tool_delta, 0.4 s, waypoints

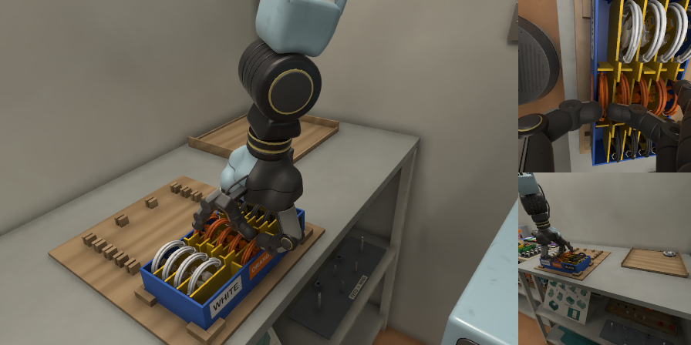R -27 391 475, -16 98 11, -79 -19 59, 4, tips 0 -15 158, 30 98 175, 0 12 160, -30 95 176. Base. Camera 1339, -3 49 87, 100 5 0

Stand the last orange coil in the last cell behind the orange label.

R500500501500500500504t500498500i500502500m500503500r500500500 B500500500
